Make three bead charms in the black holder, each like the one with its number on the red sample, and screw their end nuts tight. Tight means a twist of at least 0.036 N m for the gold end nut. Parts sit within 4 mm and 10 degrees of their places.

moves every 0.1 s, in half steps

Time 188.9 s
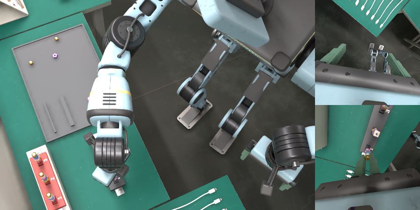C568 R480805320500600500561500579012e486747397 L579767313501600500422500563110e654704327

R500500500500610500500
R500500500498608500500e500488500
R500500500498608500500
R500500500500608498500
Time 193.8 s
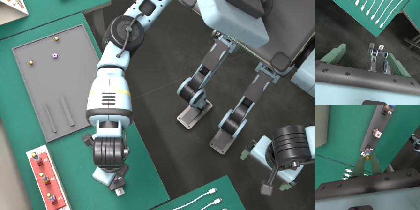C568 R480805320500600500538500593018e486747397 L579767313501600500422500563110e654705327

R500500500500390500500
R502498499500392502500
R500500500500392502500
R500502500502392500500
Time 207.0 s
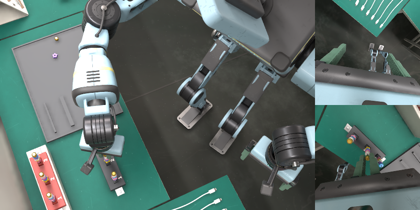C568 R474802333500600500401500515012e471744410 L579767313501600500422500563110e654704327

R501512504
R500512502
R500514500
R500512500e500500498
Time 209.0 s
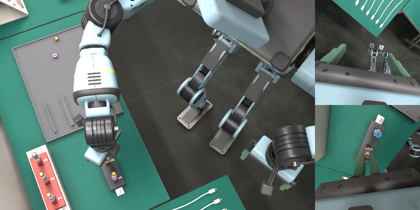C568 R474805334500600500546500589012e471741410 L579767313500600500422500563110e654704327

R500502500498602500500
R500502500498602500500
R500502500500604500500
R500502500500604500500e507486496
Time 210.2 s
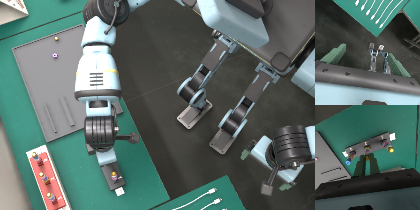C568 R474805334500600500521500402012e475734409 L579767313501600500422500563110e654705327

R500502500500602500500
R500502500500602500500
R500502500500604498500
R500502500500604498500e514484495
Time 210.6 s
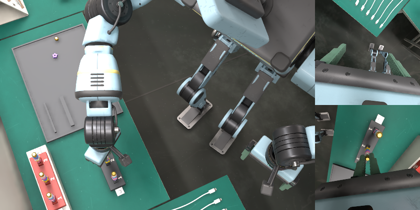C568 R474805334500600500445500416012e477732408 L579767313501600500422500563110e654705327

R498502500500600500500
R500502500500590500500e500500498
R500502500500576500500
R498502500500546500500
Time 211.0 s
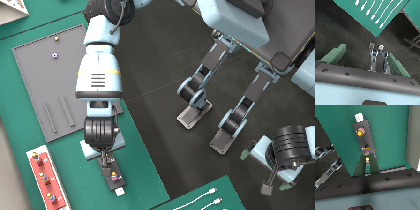C568 R474805334500600500407500464012e478730408 L579767313501600500422500563110e654705327

hold
hold
hold
R500502500500500500510
R500502498500500500505
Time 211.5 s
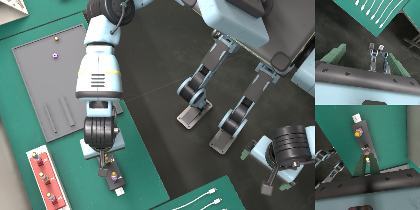C568 R473805334500600500406500467012e478730408 L579767313501600500422500563110e654705327

hold
hold
R502498500500474500500
R502498500500432500500
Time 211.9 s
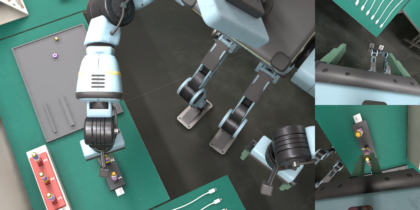C568 R474805334500600500408500460017e478730408 L579767313501600500422500563110e654705327

R500498502500404500500
R500500502500394500500
R500500500500394500500
R500500500500394500500
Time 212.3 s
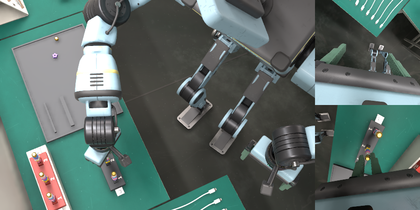C568 R474805334500600500462500408017e475733409 L579767313501600500422500563110e654705327

R498500500500394500500
R500500500500394500500
R500500500500394500500e495508503
R500500500500394502500
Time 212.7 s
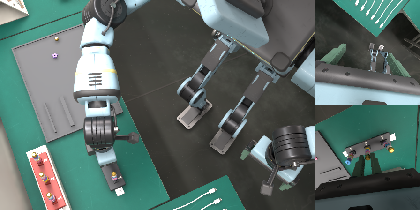C568 R473805334500600500541500409017e474736409 L579767313501600500422500563110e654705327

R500500500500394502500
R500502500500394500500
R500500500500394500500
R500500500500394500500
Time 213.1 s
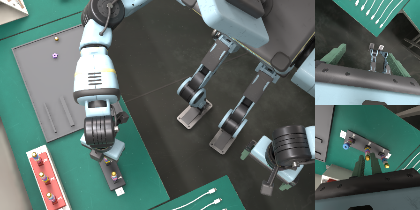C568 R474805334500600500594500467017e472739410 L579767313501600500422500563110e654705327

R500500500500394500500e498504501
R500500498500394500500
R500500498500394500500
R502502500500394500500
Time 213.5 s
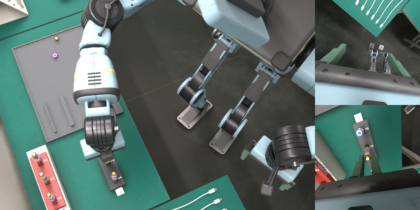C568 R474805334500600500589500546017e472741410 L579767313501600500422500563110e654704327

R500500502500394500500
R500500500500394500500
R500500500500394502500
R500500500500394502500
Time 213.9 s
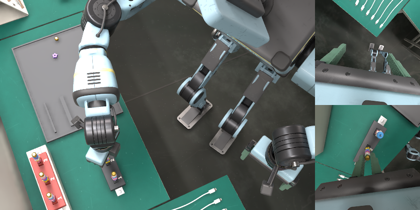C568 R474805334500600500528500596017e471743410 L579767313501600500422500563110e654704327

R500500500500394500500
R500500500502394500500e500500498
R500500500500392500500
R500500500500392500500
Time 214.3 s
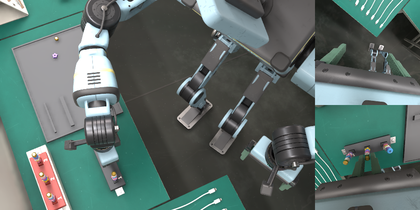C568 R474805334500600500449500586017e470744410 L579767313501600500422500563110e654705327

R500500500500400500500
R500500500500412500500
R500500500500436500500
R500502500500470502500
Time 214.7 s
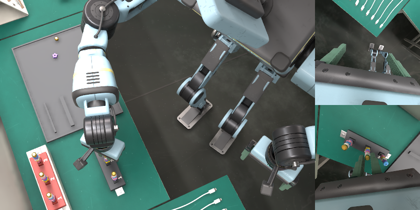C568 R474805334501600500408501538017e470746411 L579767313501600500422500563110e654705327

hold
R500500500
R500498500500502500493
hold
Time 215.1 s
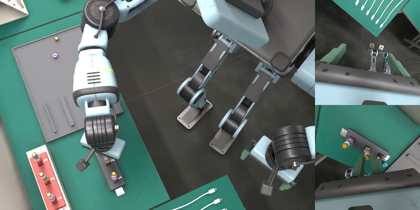C568 R474805334500600500406500535013e470746411 L579767313501600500422500563110e654705327

R500500500500500500495
hold
R500500500500500500495
hold
R500500500500526498500
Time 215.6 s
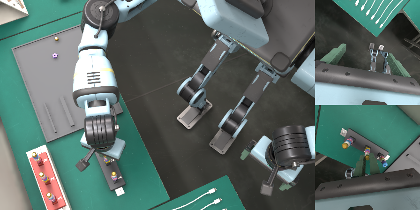C568 R474805334500600500407500538012e470746411 L579767313501600500422500563110e654705327

R500500500500568498500
R500500500500598500500e503490497
R500500500500608500500
R500500500500608500500
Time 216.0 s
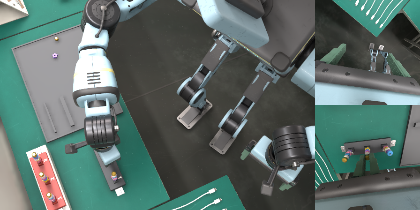C568 R474805334500600500457500590012e470745410 L579767313501600500422500563110e654705327

R500500500500608500500
R500500500500608500500e502490499
R500500500500608500500
R500500500500608500500
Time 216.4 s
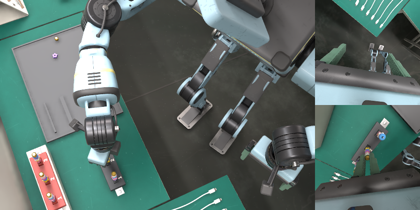C568 R474805334500600500537500593012e471743410 L579767313501600500422500563110e654704327

R500500500498610500500
R500500500498610500500e502488500
R498500500500608498500
R498500500500608500500
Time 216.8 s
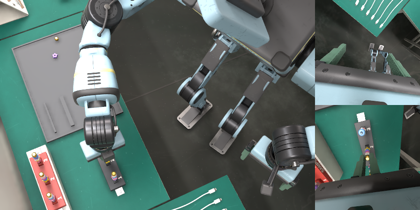C568 R474805334500600500589500545012e471741410 L579767313501600500422500563110e654704327

R500500500500608500500
R500500500500608500500e506484499
R500500500500610500500
R500500500500610500500
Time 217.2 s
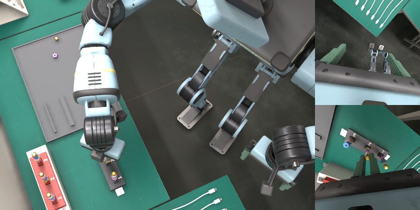C568 R474805334500600500589500455012e472739410 L579767313501600500422500563110e654705327

R500500500500608500500
R500500500500608500500
R500500500500608500500
R500500500500608500500e510484494
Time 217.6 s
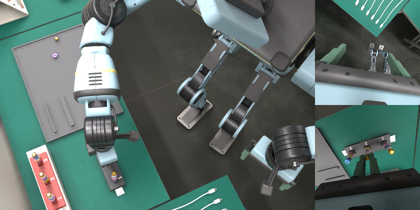C568 R474805334500600500527500404012e473737410 L579767313501600500422500563110e654705327

R500500500500608500500
R498500500500608500500
R500500500500608500500
R500500500500610500500
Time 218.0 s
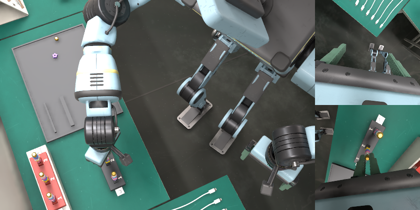C568 R474805334500600500456500410012e475733409 L579767313501600500422500563110e654705327

R500500500500610500500
R500500500500602500500e516480496
R500500500500590500500
R498500500500566500500
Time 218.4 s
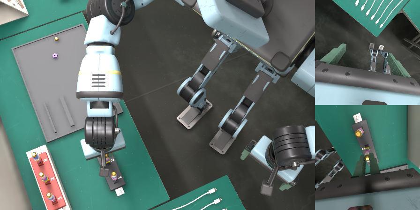C568 R474805334500600500404500472012e478730408 L579767313501600500422500563110e654704327

R498500500498530500500
hold
R500500500500500500500
hold
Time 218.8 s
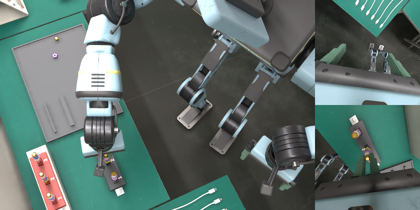C568 R474805334500600500402500479012e478729408 L579767313501600500422500563110e654704327

hold
R500500500500500500510
R500500500500500500505
hold
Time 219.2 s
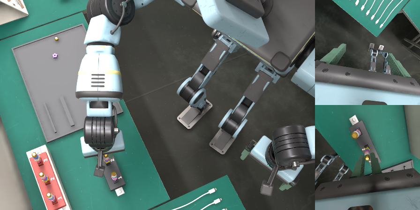C568 R474805334500600500402500479017e478729408 L579767313501600500422500563110e654704327

hold
R500500500500474500500
R500500500500430500500
R500500500500402500500
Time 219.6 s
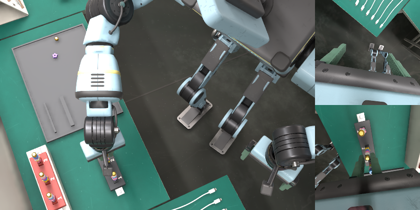C568 R474805334500600500415500447017e477730408 L579767313501600500422500563110e654704327

R500500500500394502500
R500500500500392502500
R500500500500392500500
R500502500502392500500
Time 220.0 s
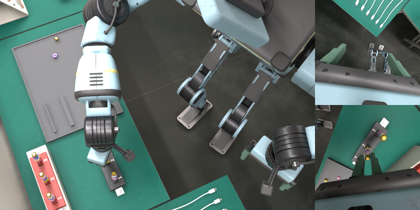C568 R474805334500600500481500402017e475734409 L579767313501600500422500563110e654704327

R500500500500392500500
R500500500500392500500
R500500500500392502500
R500502500500392502500e496508501
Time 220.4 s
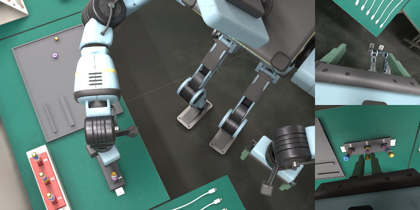C568 R474805334500600500560500420017e473737410 L579767313501600500422500563110e654704327

R500502500500390500500
R500500500500390500500
R500498500500392500500
R500500500500392500500
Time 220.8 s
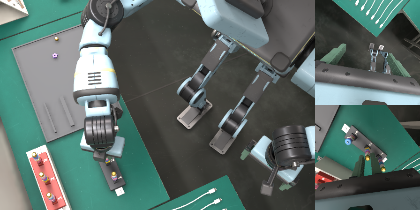C568 R474805334500600500600500490017e472740410 L579767313501600500422500563110e654705327

R500500500500392500500e499506498
R500500500500392500500
R500500500500392502500
R500500500500392502500
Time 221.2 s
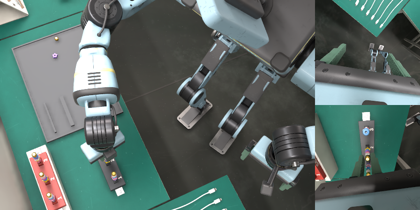C568 R474805334500600500574500567017e471742410 L579767313501600500422500563110e654705327

R500500500500392500500
R500502500500392500500
R500500500500390500500e500502500
R500500500502390500500
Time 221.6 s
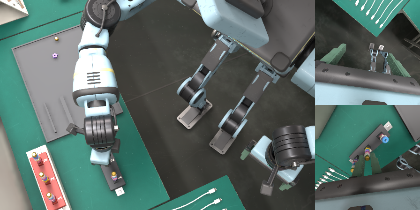C568 R474805334500600500501500600017e470743411 L579767313501600500422500563110e654705327

R500500500500392500500
R500502500500392500500
R500500500500392502500
R500500500500398502500
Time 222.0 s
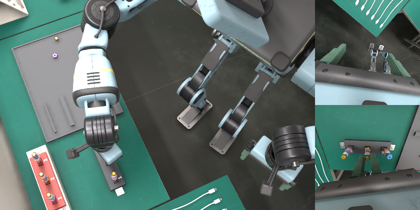C568 R474805334500600500427500569017e470745411 L579767313501600500422500563110e654704327

R500500500500408500500
R500500500500434500500
R500500500500470500500
hold
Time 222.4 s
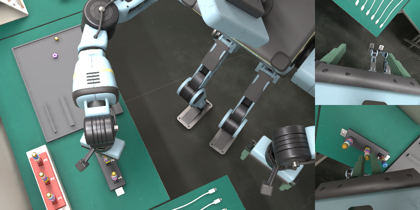C568 R473805334500600500406500535017e470747411 L579767313501600500422500563110e654704327

hold
R500500500500500500493
hold
hold
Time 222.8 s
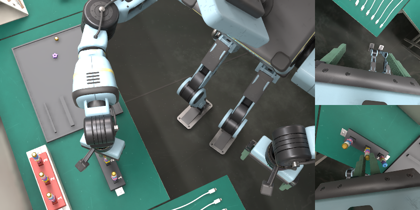C568 R474805334500600500406500535013e470747411 L579767313501600500422500563110e654704327

R500500500500502500495
hold
R500500500500500500495
R500500500500524500500
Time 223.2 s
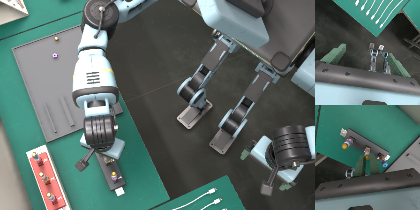C568 R474805334500600500408500538012e470747411 L579767313501600500422500563110e654704327

R500500500500568500500e503490497
R500500500500598500500
R500500500500608500500
R500502500500608498500
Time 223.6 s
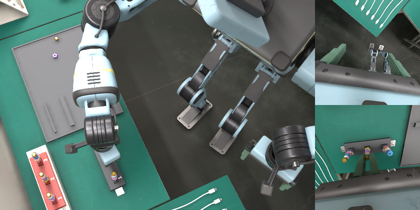C568 R474805334500600500457500590012e470745411 L579767313501600500422500563110e654704327

R500500500500608500500
R500500500500608500500e503488497
R500500500500608500500
R500500500500610500500
